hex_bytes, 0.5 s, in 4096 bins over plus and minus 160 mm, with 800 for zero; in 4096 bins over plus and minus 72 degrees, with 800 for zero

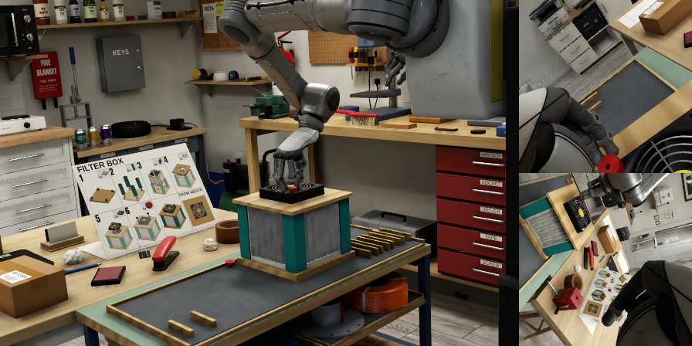R 407 185 2090, -39 82 41, -77 -5 -64, 25, tips 14 22 134, 16 80 135, 7 47 80, -11 43 71. L 52 386 1631, 0 100 1, 76 -1 65, 19, tips 16 -33 134, 25 -68 135, 6 -68 135, -11 -44 67. Base. Camera 617, -1 21 98, 100 7 0

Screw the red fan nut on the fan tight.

7FE804801800800800C1E8008008008008008008008008008008008007FC7FE7F77F87FCC32F5C80179D7CD7FA83E7E88058377DC8007EF7C2800800800
